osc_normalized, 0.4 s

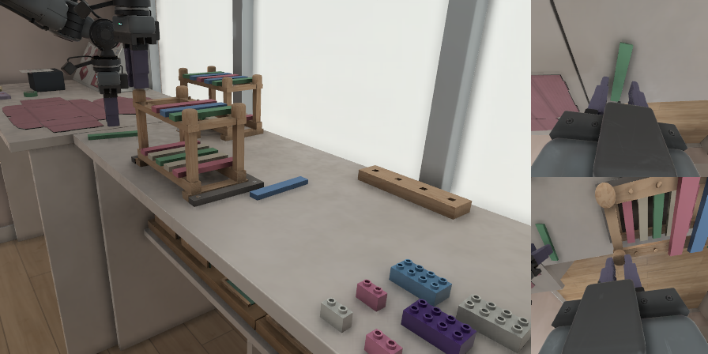R 185 110 177, 0 0 -100, 0 -100 0, 19. L 203 354 47, 0 0 -100, -25 -97 0, 38. Base. Camera -133 -715 308, 58 73 -36, 79 -61 2

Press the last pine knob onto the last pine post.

[0.000, 0.000, 0.000, 0.000, 0.000, 0.000, 1.00, 0.000, 0.000, 0.000, 0.000, 0.000, 0.000, 0.19, 0.000, 0.000, 0.000]
